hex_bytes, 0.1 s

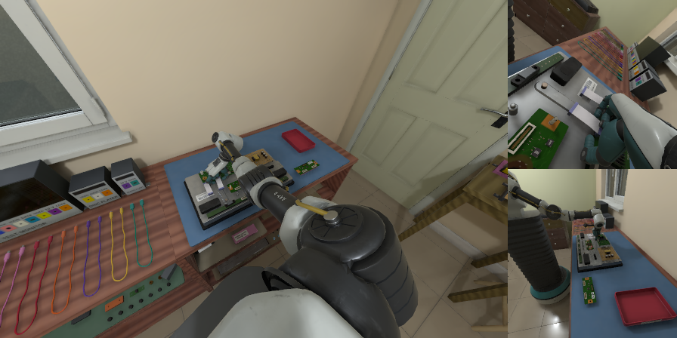R -173 661 542, -1 100 0, -86 -1 -51, 21, tips 17 22 106, 17 71 107, 6 43 74, -10 41 66, -21 39 60. Base. Head -46 46. Camera 713, 0 72 69, 100 0 0

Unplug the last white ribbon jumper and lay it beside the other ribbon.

80E7F97A4800800800C988008008008008008008027F680C800800800800800800800800800800800
